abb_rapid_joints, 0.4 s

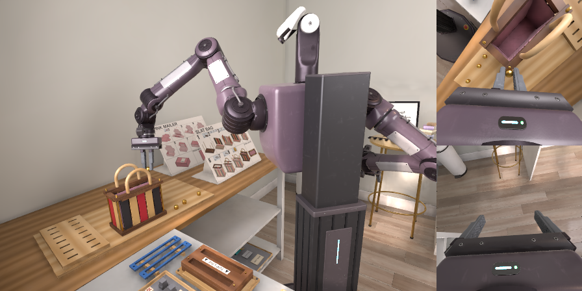R joints -49 31 12 126 25 -60 51, 323 -477 -5, 40 -55 -73, -81 -59 0, 110. L joints 137 6 115 111 31 42 128, 268 560 188, -24 5 -97, 23 97 0, 17. Torso joints 663. Base. Camera -743 419 542, 95 -14 -27, -16 -98 -6
T_ROB_R: MoveAbsJ [-49.0,31.1,12.0,126.3,24.7,-60.3,50.8], vmax, fine, tool0;
T_ROB_R: g_MoveTo 110.0;
T_ROB_L: MoveAbsJ [136.6,6.5,115.1,110.9,31.4,42.4,128.4], vmax, fine, tool0;
T_ROB_L: g_MoveTo 16.9;
Set_torso [663.0];
Set_base [0.0,0.0,0.0];

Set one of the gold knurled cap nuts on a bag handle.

T_ROB_L: MoveAbsJ [136.2,6.7,115.3,110.8,31.3,41.8,128.2], vmax, fine, tool0;
T_ROB_L: g_MoveTo 0.0;
